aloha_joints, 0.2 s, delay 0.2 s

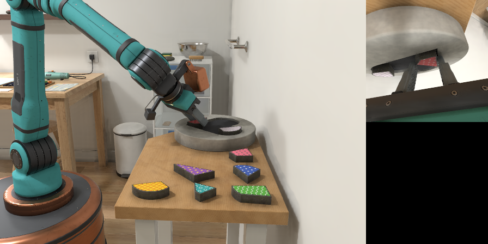R joints 38 6 112 51 59 -99, 676 -287 53, 58 40 -71, -57 82 -1, 40. Camera 601 -1197 329, 3 95 -30, 100 -4 0
[0.658, 0.099, 1.949, 0.898, 1.025, -1.733, 0.37]

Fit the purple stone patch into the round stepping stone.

[0.658, 0.101, 1.949, 0.898, 1.025, -1.733, 0.50]
